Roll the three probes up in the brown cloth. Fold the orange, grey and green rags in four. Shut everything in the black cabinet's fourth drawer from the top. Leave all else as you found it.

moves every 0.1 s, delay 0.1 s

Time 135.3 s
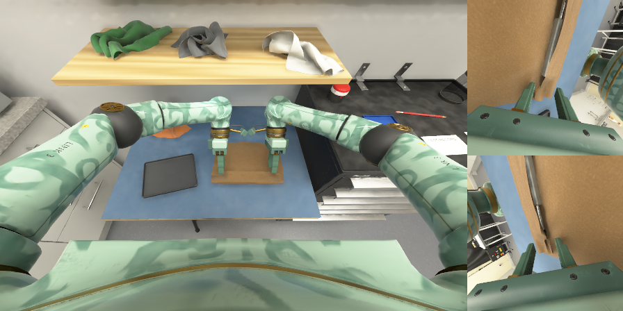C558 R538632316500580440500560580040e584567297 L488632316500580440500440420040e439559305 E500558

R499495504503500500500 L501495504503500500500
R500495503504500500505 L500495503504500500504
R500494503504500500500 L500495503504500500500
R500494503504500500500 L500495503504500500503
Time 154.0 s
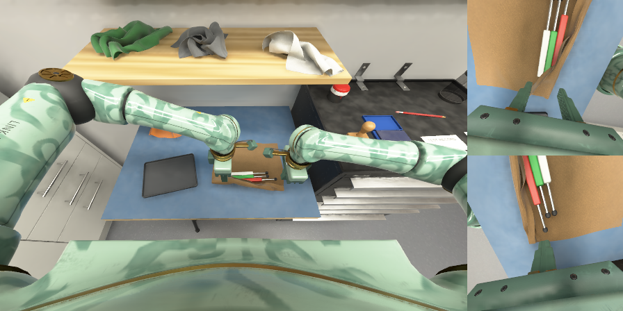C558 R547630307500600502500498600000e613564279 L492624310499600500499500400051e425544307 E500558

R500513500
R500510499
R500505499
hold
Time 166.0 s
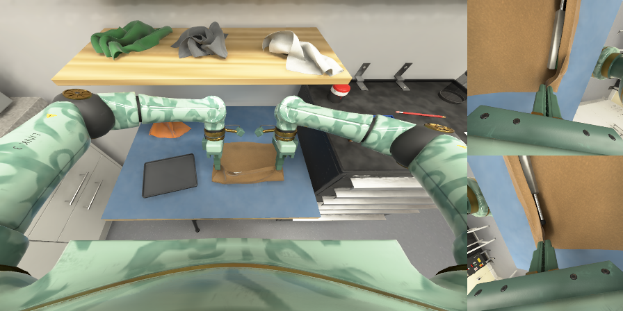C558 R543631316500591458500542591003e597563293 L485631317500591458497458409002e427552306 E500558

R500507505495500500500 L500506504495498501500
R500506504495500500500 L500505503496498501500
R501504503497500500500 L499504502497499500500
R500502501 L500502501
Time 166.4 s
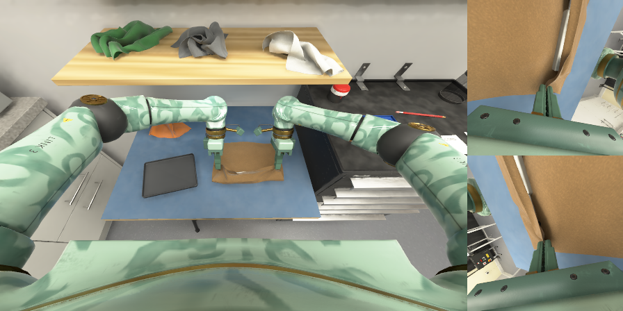C558 R543633318500587451500549587003e591565295 L485633319500587451500451413002e432555306 E500558

R500500500500500500500
hold
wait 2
R501499500499500500500 L499499500499500501500
R501498500 L498498500
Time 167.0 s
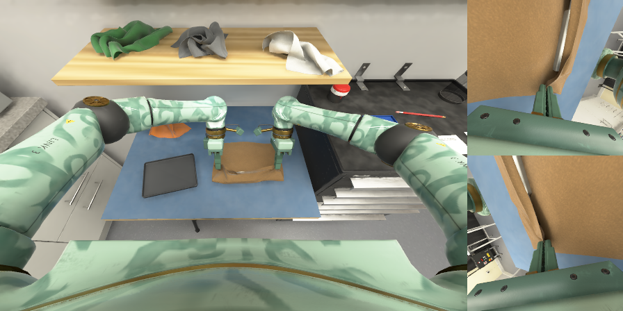C558 R543634319500587450500550587003e590565296 L485634319501587451500451413002e433556306 E500558

R502497501498500500500 L497497500498500500500
R503496501 L497496501498500500500
R503497501498500500500 L497497501498500500500
R502498501498500500500 L498498501498500501500
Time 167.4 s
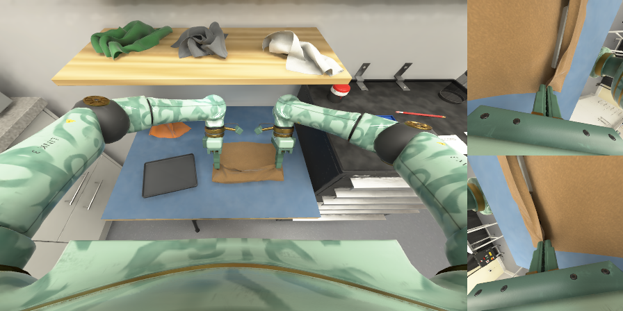C558 R544633319500586448500552586003e590564296 L484633320500586448500448414002e433556306 E500558

R502499501498500500500 L498499501498500501500
R501499501498500500500 L498500501498500500500
R501500501497500500500 L499501501497500500500
R501501501497500499500 L499501501497500500500
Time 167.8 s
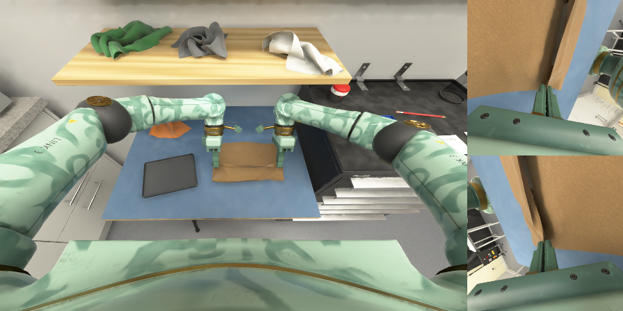C558 R545632320500584446500554584003e589564297 L483632320500584446500446416002e434556306 E500558

R501503501497500499500 L499503501497500500500
R501503502497500500500 L499504501497500500500
R500503501 L500503501
R501503501499500500500 L500502501499500500500
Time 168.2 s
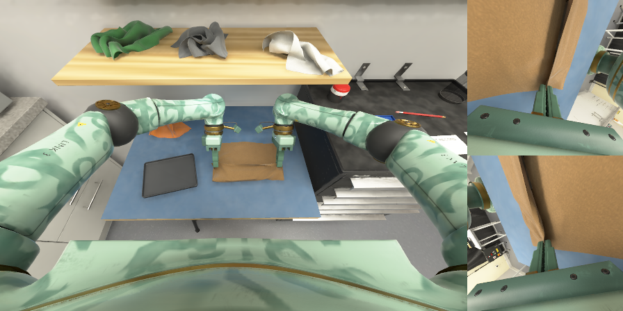C558 R545633321500581442500558581003e586565298 L482634321500581442500442419002e438558305 E500558

hold
R500500499
hold
hold
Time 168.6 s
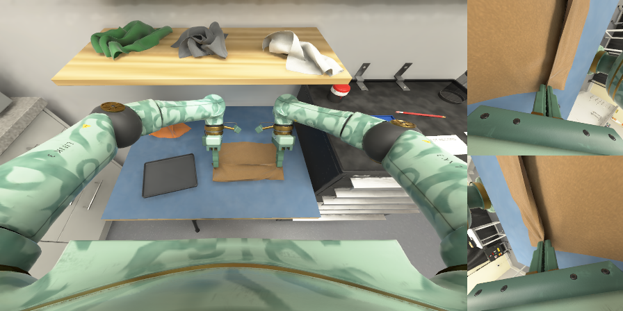C558 R546634321500581441500559581003e585565298 L483634321500581441500441419002e439559305 E500558

R500500500 L500500499
R500501499 L500501498
R500502498 L500502498
R500503498 L500503498
R500502498 L500502498
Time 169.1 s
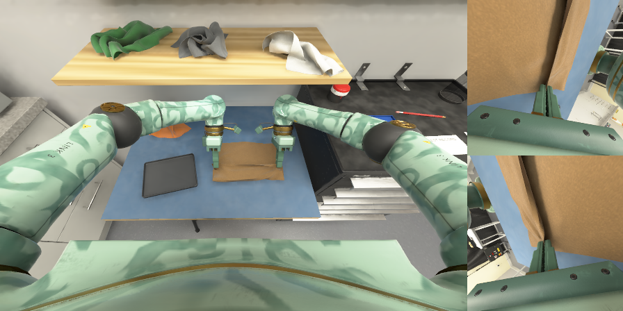C558 R546635320500581441500559581003e585565298 L483635321500581441500441419002e439559305 E500558

R500502499 L500502498
hold
R500500499 L500500499
hold
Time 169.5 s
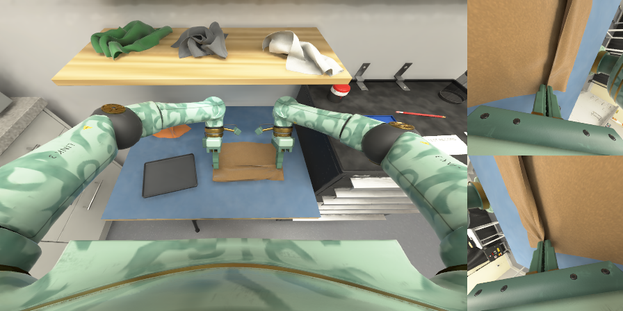C558 R546636320500581441500559581003e585566297 L483636320500581441500441419002e439560305 E500558

hold
R500497500500500500510 L500498499500500500510
R500496500500500500518 L500496499500500500519
R500494500501500500500 L500494500
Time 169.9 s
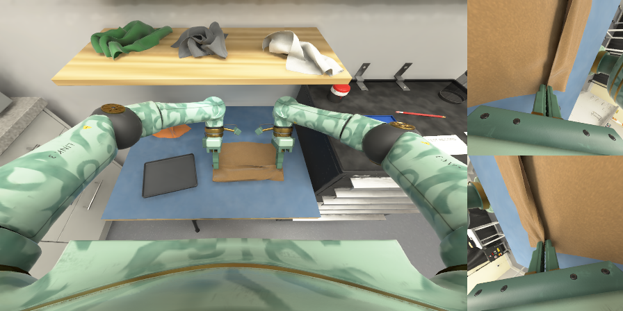C558 R546636320500581441500559581013e585566297 L483636320500581441500441419009e439560305 E500558

R500494501501500500504 L500495502501500500504
R500493503502500500500 L500493504502500500500
R500494505503500500504 L500493505503500500503
R500494506503500500500 L500494506504500500500
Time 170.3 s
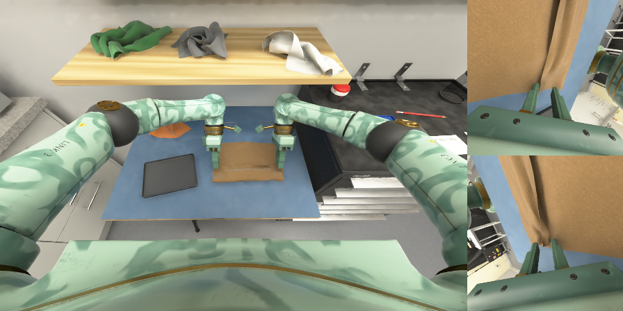C558 R546633321500582443500557582025e586564298 L483633321500582442500442418025e437558305 E500558

R500494506504500500500 L500494506504500500500
R500493506506500500500 L500494506506500500500
R500493505509500501500 L501493505509500500500
R499493505510500501500 L500493505510500500500
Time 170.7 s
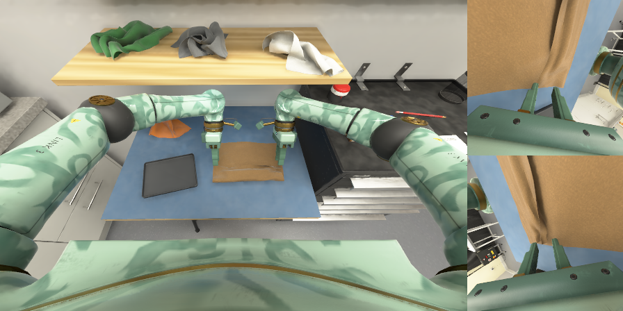C558 R546631323500585448500552585029e588563298 L483631324500585448500448415028e435555306 E500558

R499494505510500500503 L501493504510500499504
R499493505509500500500 L501493505510500500500
R499493504509500500500 L501493505509500500500
R500494503508500500500 L501494503507500500500
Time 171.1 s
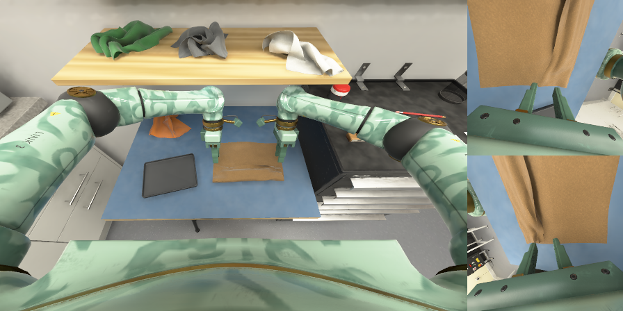C558 R545628326500592461500539592032e593561296 L483628326500592461500461408032e430551307 E500558

R499496502506500500500 L501495501505500500500
R499497501 L500497500503500500500
hold
L500500500
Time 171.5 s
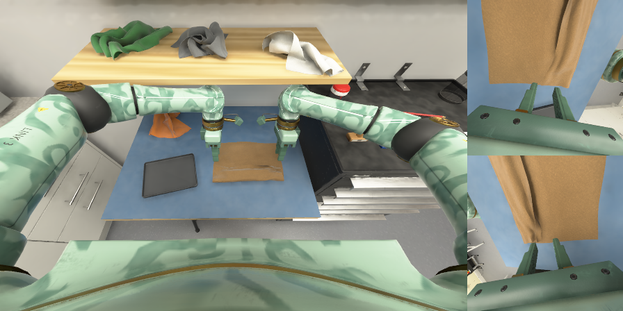C558 R545626327500595469500531595032e596560295 L483626327500595469500469405032e427549307 E500558

hold
hold
R500500500501503500500 L500499501501497500500
R499500502503507499500 L500499502503494501500
R499500504505510499500 L501500504505490502500
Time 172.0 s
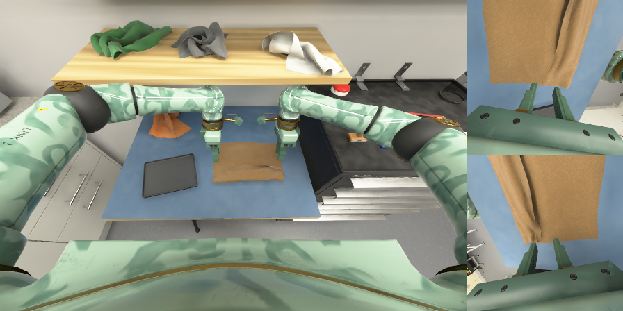C558 R545626327500595469502531595032e596560295 L483626327500595469502469405032e427549307 E500558

R498500505506513498500 L501500505506487502500
R498500506506514498500 L501500506506485502500
R498499506506515498500 L501500506506485502500
R498499506506515498500 L501499506506485502500
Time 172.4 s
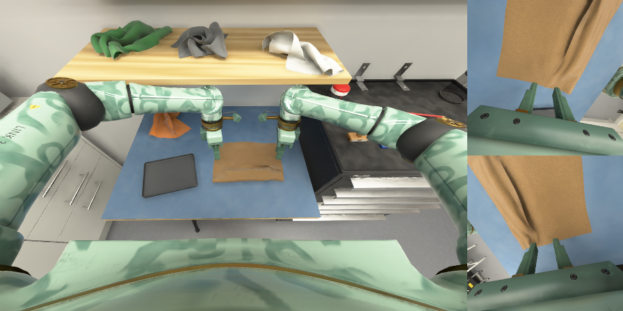C558 R544626330497597477519523595032e598560294 L484626330502597477519477405032e425547307 E500558

R498500506506515498503 L501499506506486502500
R498500506506514499500 L501500507506486502500
R499500507507514498500 L501500507506485502500
R500500507507515498500 L501499506507485501500
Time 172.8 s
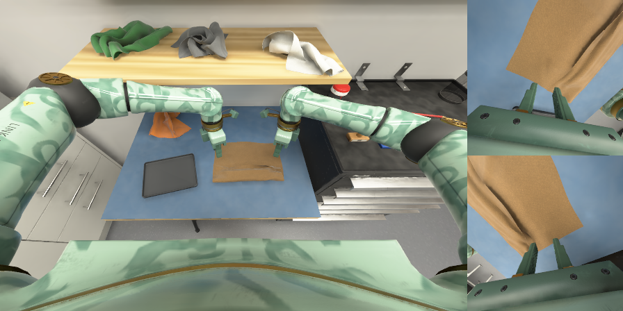C558 R544626332496599487540514590032e599559293 L484626333503599487540486409032e424545307 E500558

R499499507506515498500 L501499506507486502503
R499499507506514498500 L501500507506486502500
R499499507507514498500 L501500508506485502500
R500500507506515499500 L500500507506485501500
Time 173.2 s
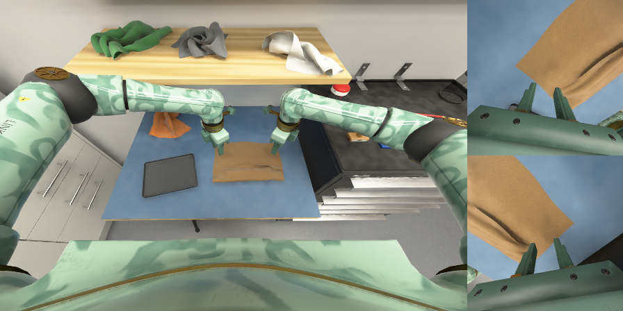C558 R543626336498600497559504580035e600559293 L485626336502600497559496419035e425543307 E500558

R499500507506515500500 L501499507506485501500
R499500507505515501500 L501499507505485500500
R499500506504515502500 L501500507505485498500
R499501507504515502500 L501502507504485497500
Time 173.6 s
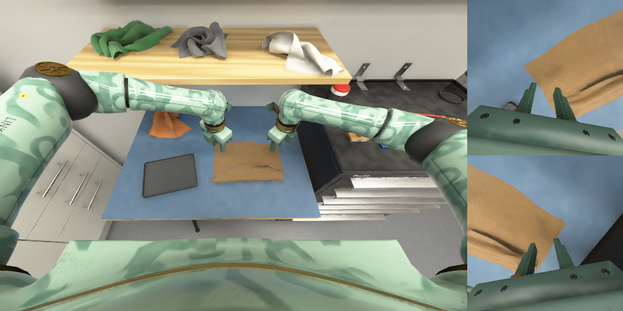C558 R543627339499600506576497565035e600559293 L485626339501600505576503435035e426541308 E500558

R498501507505515502500 L501502508504485498500
R498502507505515502500 L501502508504485498500
R499503507504515502500 L502502508505485498500
R499503507504515503500 L502503508505485498500
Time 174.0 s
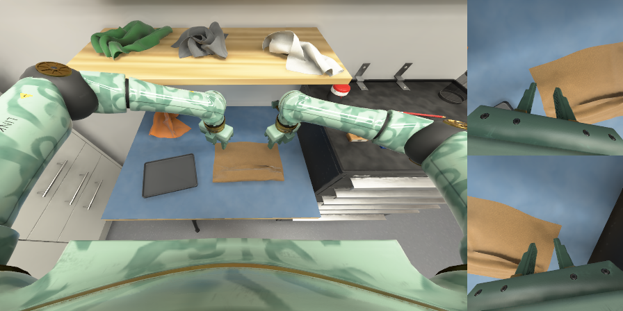C558 R543627342498599512589496546035e600560292 L485627342502599512589504454035e426541308 E500558

R499503507504515503500 L501504508504485498500
R500504507505515502500 L501504508504485497500
R499504508505515502500 L501504508505485497500e505499501
R499504508504515503500 L501504508505485498500
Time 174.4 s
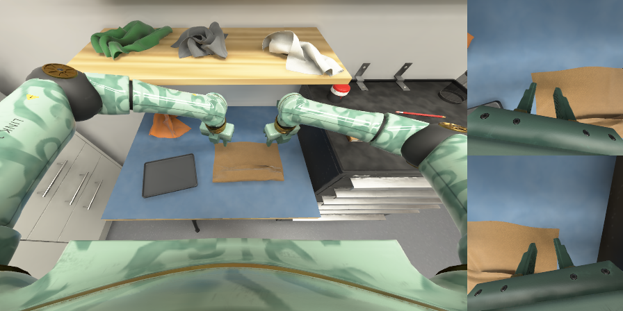C558 R542629345498598519597497525035e600561292 L486629346502598518597503475035e427542308 E500558

R500504508504515503500 L501504509504485498500
R501504506504512502500 L501504507503488498500
R500502504503509501500 L500502505503491498500
R499501502 L500500502
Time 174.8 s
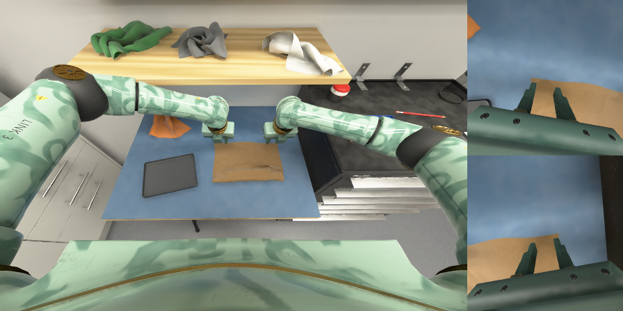C558 R542631349499597525600500504035e599563292 L486631350501597524600500496035e430543308 E500558

hold
R500500499500500500500
R500499499
hold
hold
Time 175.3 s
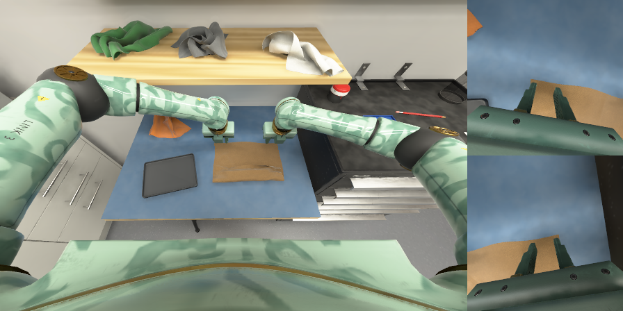C558 R542631349500597526600500500035e598564292 L487631350501597526600500500035e430543308 E500558

hold
R500501500 L500501500
R500503501 L499503500
R501505501 L499505501
R501506501 L499507501500499501500
R501507501 L499507501
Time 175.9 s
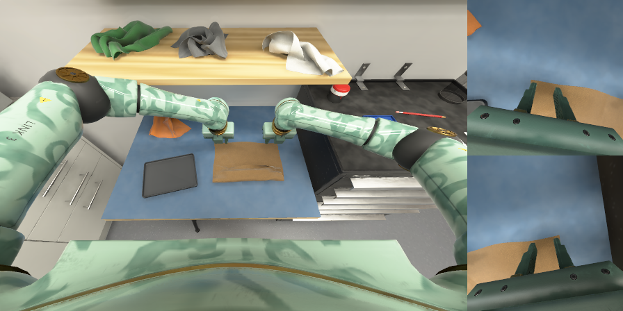C558 R542633350500597526600500500035e598564292 L486633351501597526600500500035e430544308 E500558

R501507501 L499507501
R501506501 L499506501
R501504501 L499504500
hold
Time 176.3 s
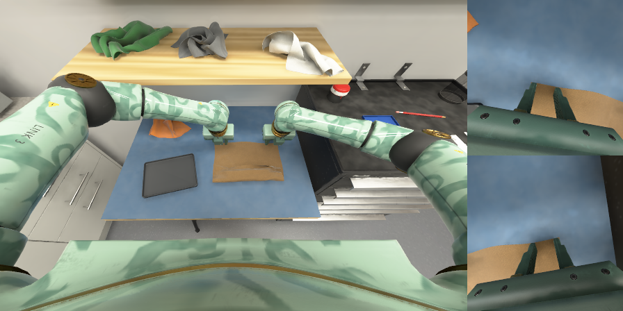C558 R543636350500597526600500500035e597566292 L486636351499597526600500500035e431546308 E500558

hold
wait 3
R500501499 L500501500
L500502500
R500502500 L500502499
